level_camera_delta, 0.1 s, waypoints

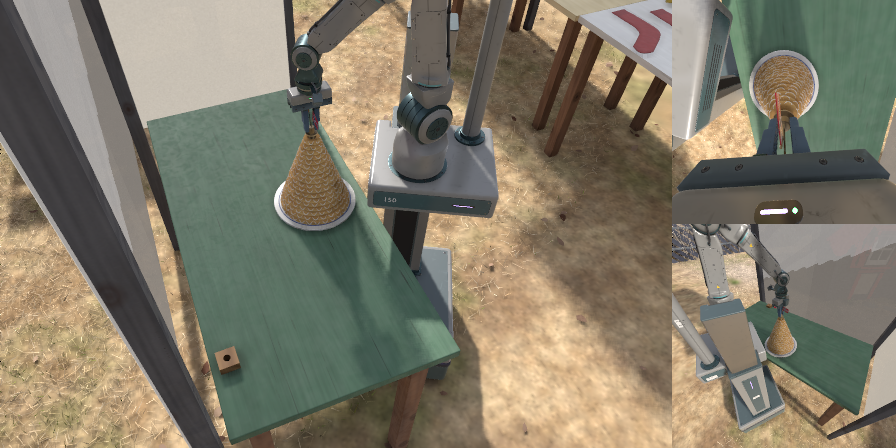R -73 906 1167, 0 100 -1, -93 0 -36, 17. Base. Camera 1207, 0 75 66, 100 0 0

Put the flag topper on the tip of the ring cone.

R500512500500499500498 B500500500
